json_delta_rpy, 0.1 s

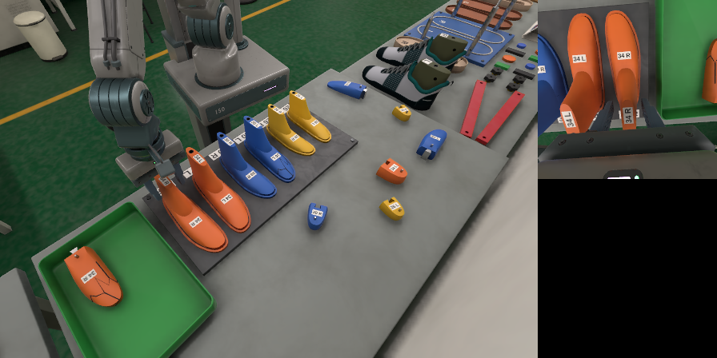R 428 -321 83, 0 -1 -100, 17 -99 1, 49. Base. Camera 830 -324 563, -49 33 -81, 57 82 -1

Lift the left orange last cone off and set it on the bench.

{"arm": {"position": {"x": 0.0, "y": -0.5, "z": 6.5}}}
